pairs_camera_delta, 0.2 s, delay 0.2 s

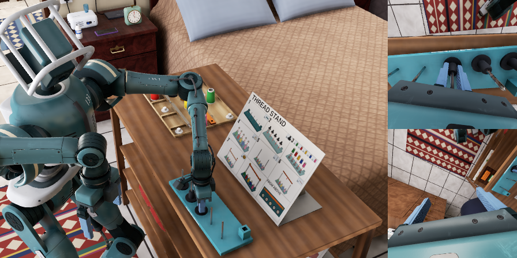R -220 212 1136, 0 80 60, 43 -54 72, 110. L 25 266 1610, 0 80 60, -18 -59 79, 19. Base. Camera 1220, 0 -80 -60

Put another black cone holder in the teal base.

R: position x=+0 y=+0 z=+0 | L: position x=+0 y=+0 z=+0 grip=+16
